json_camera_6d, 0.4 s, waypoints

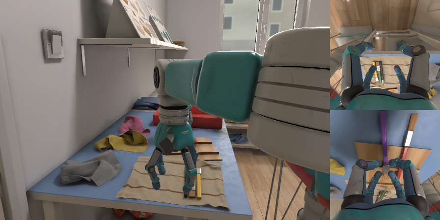R 68 73 968, 0 99 15, 80 9 -59, 26, tips 0 -20 122, 20 0 123, 0 20 123, -20 0 123. L 18 144 490, 0 97 23, -82 13 -55, 70, tips 0 42 123, 41 0 123, 0 -42 123, -41 0 123. Base. Camera 371, 0 -97 -24
{"right": {"position": [0.068, 0.073, 0.968], "rotation": [0.598, -0.119, 0.793, 0.802, 0.091, -0.591], "gripper": 0.026, "thumb": [0.000, -0.020, 0.122], "index": [0.020, 0.000, 0.123], "middle": [0.000, 0.020, 0.123], "ring": [-0.020, 0.000, 0.123]}, "left": {"position": [0.018, 0.144, 0.490], "rotation": [0.570, 0.191, -0.799, -0.822, 0.135, -0.554], "gripper": 0.070, "thumb": [0.000, 0.042, 0.123], "index": [0.041, 0.000, 0.123], "middle": [0.000, -0.042, 0.123], "ring": [-0.041, 0.000, 0.123]}, "base": [0.000, 0.000, 0.000]}

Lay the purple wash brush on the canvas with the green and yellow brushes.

{"right": {"position": [0.068, 0.112, 0.984], "rotation": [0.549, -0.114, 0.828, 0.836, 0.057, -0.546], "gripper": 0.026, "thumb": [0.000, -0.020, 0.122], "index": [0.020, 0.000, 0.123], "middle": [0.000, 0.020, 0.123], "ring": [-0.020, 0.000, 0.123]}, "left": {"position": [0.018, 0.144, 0.489], "rotation": [0.570, 0.191, -0.799, -0.822, 0.135, -0.553], "gripper": 0.071, "thumb": [0.000, 0.042, 0.123], "index": [0.042, 0.000, 0.123], "middle": [0.000, -0.042, 0.123], "ring": [-0.042, 0.000, 0.123]}, "base": [0.000, 0.000, 0.000]}
